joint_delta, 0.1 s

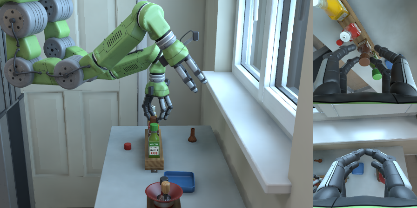R joints 14 -4 84 54 49 -118 119, 630 -300 397, 61 0 -79, 0 -100 0, 0, tips 18 -6 146, 18 7 145, -18 24 146, -18 -24 146. L joints -24 3 50 60 61 -149 -129, 503 13 170, -1 0 -100, 83 -55 0, 43, tips 18 29 147, 18 -29 147, -18 -21 149, -18 20 149. Torso joints 771. Base. Camera 504 -1448 719, 0 95 -32, 100 0 1

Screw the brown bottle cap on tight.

R500500501500501499500500t500502499i500498499m500500500r500500500 L496532441536510486273500t500500500i500500500m500514496r500486496 B500500500
